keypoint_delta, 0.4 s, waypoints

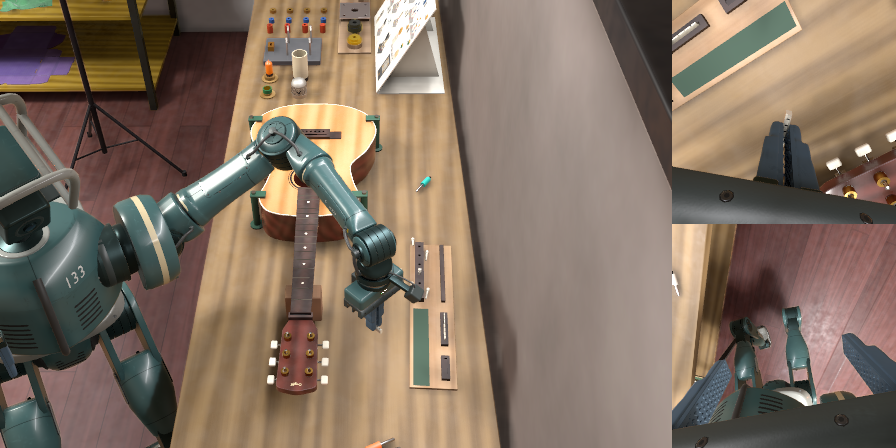R -567 1000 709, 0 100 0, -88 0 -48, 110. L 47 1215 994, 1 100 0, -73 1 -68, 4. Base. Camera 2132, -1 69 72, 100 2 0

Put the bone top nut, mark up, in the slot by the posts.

R500500500499500499499500499 L406480524512499498489499503
